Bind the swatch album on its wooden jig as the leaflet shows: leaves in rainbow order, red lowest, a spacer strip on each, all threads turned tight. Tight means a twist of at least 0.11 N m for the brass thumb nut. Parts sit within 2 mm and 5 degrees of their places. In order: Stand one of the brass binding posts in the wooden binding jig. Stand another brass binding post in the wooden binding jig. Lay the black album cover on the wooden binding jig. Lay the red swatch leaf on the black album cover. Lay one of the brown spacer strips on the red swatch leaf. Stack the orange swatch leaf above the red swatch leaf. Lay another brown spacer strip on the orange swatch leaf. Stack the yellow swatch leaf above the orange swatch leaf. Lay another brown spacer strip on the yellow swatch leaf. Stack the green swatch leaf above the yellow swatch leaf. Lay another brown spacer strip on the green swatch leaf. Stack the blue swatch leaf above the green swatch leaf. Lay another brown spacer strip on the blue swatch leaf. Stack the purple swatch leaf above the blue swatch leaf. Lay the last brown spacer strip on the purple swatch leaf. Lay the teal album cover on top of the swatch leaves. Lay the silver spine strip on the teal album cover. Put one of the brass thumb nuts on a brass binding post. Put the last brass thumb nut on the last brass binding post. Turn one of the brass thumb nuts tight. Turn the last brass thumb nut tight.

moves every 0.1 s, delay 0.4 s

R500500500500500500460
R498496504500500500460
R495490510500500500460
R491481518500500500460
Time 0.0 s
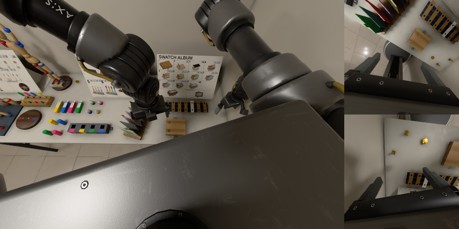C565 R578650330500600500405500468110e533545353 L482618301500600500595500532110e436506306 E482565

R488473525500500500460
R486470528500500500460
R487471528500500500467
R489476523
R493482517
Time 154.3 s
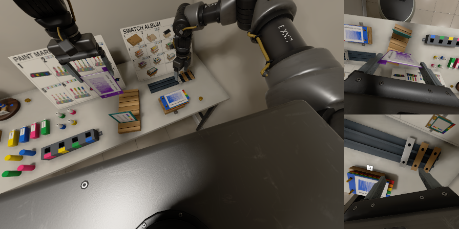C565 R516639387502600498564500577088e560542358 L433584329504599488405500469099e394499288 E482565

R502509504502505500494
hold
R500500500500500500494
hold
R500500500500500500494
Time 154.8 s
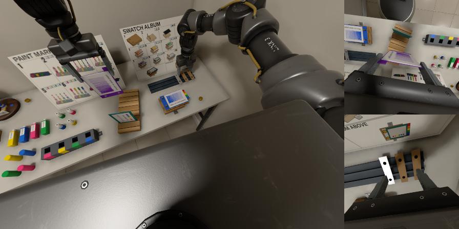C565 R522648400500600499591500542076e557553358 L433584329504599488405500469099e394499288 E482565

R500500500
R500500500500500500494
hold
R500500499500500500494
hold
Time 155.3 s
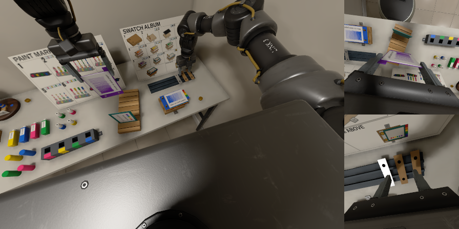C565 R522649401500600500591500541058e557553358 L433584329504599488405500469099e394499288 E482565

R500499500500500500494
hold
R500500500500500500496
R500504500
R500513500
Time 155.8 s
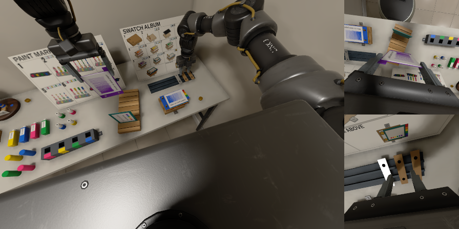C565 R521649401500600500591500541046e557553358 L433584329504599488405500469099e394499288 E482565

R500518500501499501500
R500517500
R500511500500500500500
hold
hold
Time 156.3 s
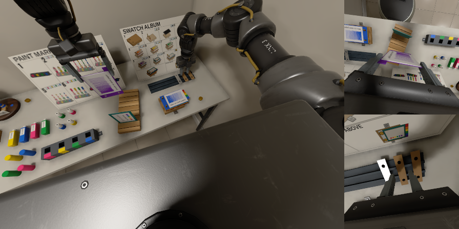C565 R521651401500600500591500541036e556555358 L433584329504599488405500469099e394499288 E482565

R500500499
R500500500500500500494
R500500500
hold
R500500499500500500494
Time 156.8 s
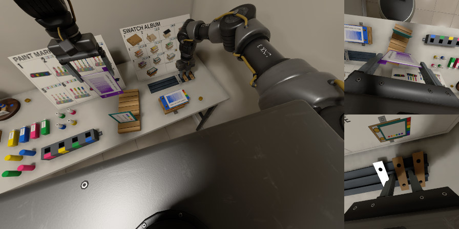C565 R521657401500600500591500541036e555559357 L433584329504599488405500469099e394499288 E482565

hold
R500500500500500500494
hold
R500500500500500500494
hold
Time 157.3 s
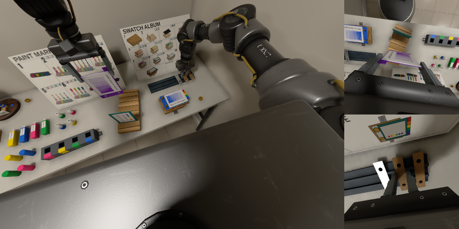C565 R521657401500600500591500541024e555559357 L433584329504599488405500469099e394499288 E482565

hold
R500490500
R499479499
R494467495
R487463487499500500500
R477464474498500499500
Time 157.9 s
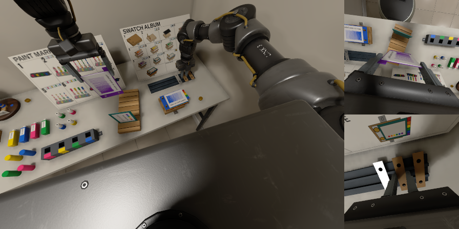C565 R521657401500600500591500541023e555559357 L433584329504599488405500469099e394499288 E482565

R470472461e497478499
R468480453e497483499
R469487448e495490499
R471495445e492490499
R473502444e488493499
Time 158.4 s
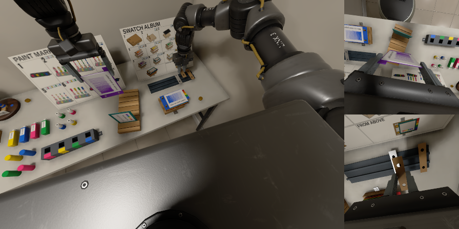C565 R514640393500600499591500541023e558548358 L432584329504599488405500469099e394499288 E482565

R475508444500499500500e484500499
R476512444
R480512450500500501500
R483510458500500501500
R489509470
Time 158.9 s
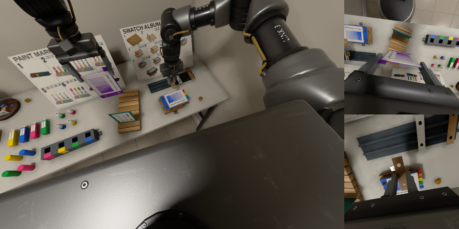C565 R499636365501600500591500541023e554541357 L433584329504599488405500469099e394499288 E482565

R493508480
R497505490
hold
R500500500
hold
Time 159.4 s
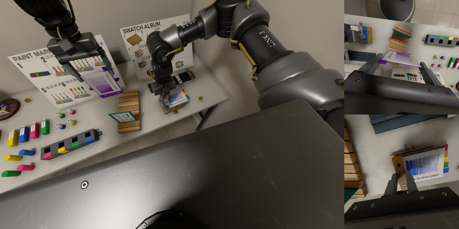C565 R491641343500600500591500542023e544546356 L433584329504599488405500469099e394499288 E482565

hold
R500501500
R499503501
R500504500
R500505500
R500506500
R500506500
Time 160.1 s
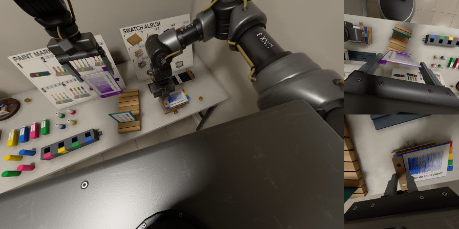C565 R490642341500600500591500542023e543547356 L433584329504599488405500469099e394499288 E482565

R500508500
R500510500
R500507500
hold
hold
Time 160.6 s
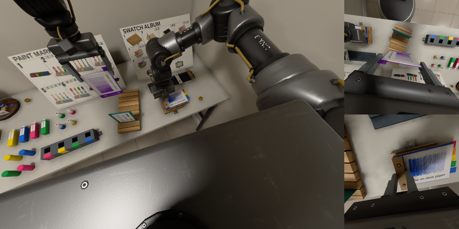C565 R490645342500600500591500542023e542549356 L433584329504599488405500469099e394499288 E482565

hold
R500500500500500500511
hold
hold
hold
hold
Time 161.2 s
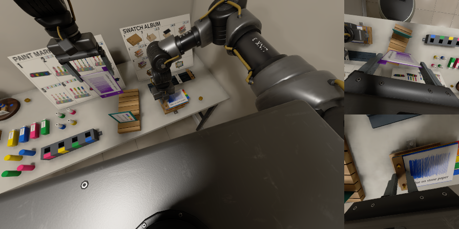C565 R490648342500600500591500542023e542551356 L433584329504599488405500469099e394499288 E482565

hold
R500498499 L501500500500499500500
R500490499 L504498501498495499500
R500480501500501500500 L507497503496490498500
R499474506496509499500 L513500507493483497500e508505510
R498472511491517497540e501478499 L519506511491477495500e511508513
R495471516487525497540e501479499 L523510515490473493500e508516516
R493469519485530497540e503481499 L525510519489470491500
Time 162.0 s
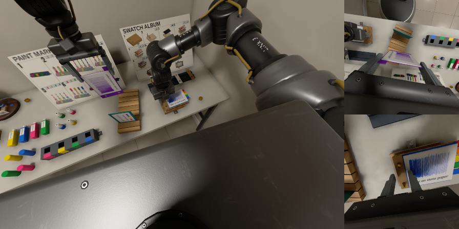C565 R490646341500600500591500542034e542550356 L433584329505599487406500466099e394499288 E482565

R492467520483532499540e506482499 L526510520489469488500
R491467520483532501540 L525511519490469487500
R491468521483532503540 L524511517492468486500
R491470521483531505533 L522511516494469486500
R490471522484531507500 L520511516496468485500
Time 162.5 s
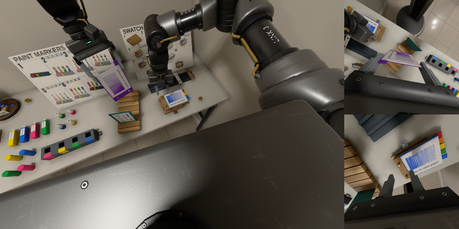C565 R488631348501598483600500509048e544540356 L443587335523594477429500430099e398506296 E482565

R489472522486531509500 L519511515498468484500
R490473521488528509500 L517510514500468484500
R492475518490524509500 L515510514501468485500e468549480
R493481513493518507500 L513509514503468485500e473545478
R495489509496512505500 L511508514505469485500e478542478
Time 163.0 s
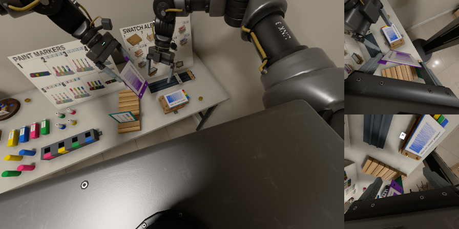C565 R483614359477588459587500451110e552539357 L456593345557581488479500402099e385529297 E482565

R497494504 L509507514506472486500
R499499501500502501500 L506507513506476489500
L504509511505483493500
L503509507504490495500
L502506503502495498500
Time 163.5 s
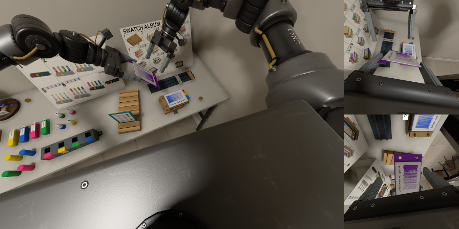C565 R478603368449576460562500421110e564545358 L463599353572563528537500407099e370554287 E482565

hold
hold
hold
hold
R496505497500499500500
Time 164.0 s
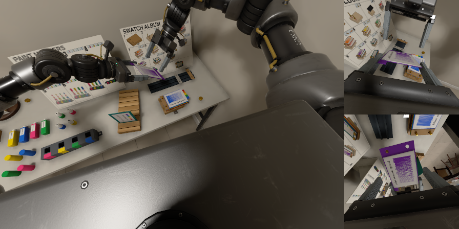C565 R478603368448576461560500420110e565545358 L465603358568551552560500420099e369567283 E482565

R491512493
R489516491499499501500
R489515492
R491513493
R493510494
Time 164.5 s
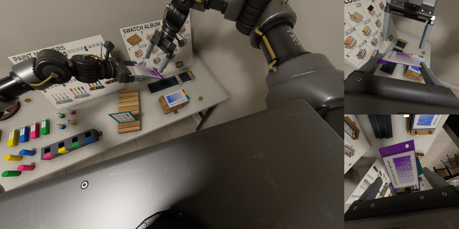C565 R477605367448576460561500421110e565546358 L465603358568551552561500420099e369567283 E482565

hold
R499501499
hold
R500500500500500500494
R500500500
